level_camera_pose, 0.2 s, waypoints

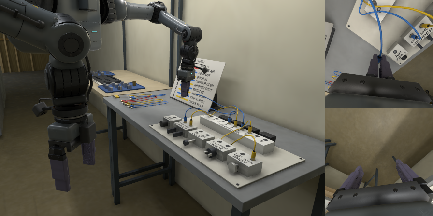R -185 298 477, 0 100 0, 23 0 97, 94. L 115 302 1201, -6 100 4, -54 0 -84, 11. Base. Camera 456, 0 30 95, 100 -1 0
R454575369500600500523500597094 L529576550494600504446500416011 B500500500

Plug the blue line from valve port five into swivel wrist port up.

L536571545508600495445500416000
